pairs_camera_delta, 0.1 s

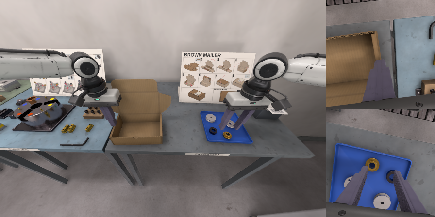R 285 77 468, 0 73 68, -100 1 -2, 54. L -224 64 489, 1 73 69, -100 2 -1, 0. Base. Head -5 43. Camera 457, 0 -73 -68

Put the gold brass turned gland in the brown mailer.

R: position x=+14 y=+5 z=+9 rotation rx=-0.3 ry=+0.3 rz=-0.4 | L: position x=-1 y=+11 z=+10 rotation rx=-0.5 ry=+0.0 rz=+0.1 | base forward=+0 left=+0 turn_left=+0.0
